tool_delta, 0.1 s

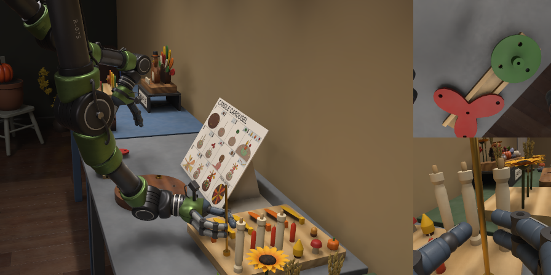R 70 580 1037, 72 4 -69, -69 2 -72, 19, tips 0 -19 145, 12 17 146, -12 18 147. L -286 520 1644, 0 100 0, -65 0 -76, 126, tips 0 75 145, 12 -74 147, -12 -74 147. Base. Camera 685, 1 32 95, 100 -3 0

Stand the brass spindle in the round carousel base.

R499500498500502500501t500499500i500501500m500500499 L500500500 B500500500
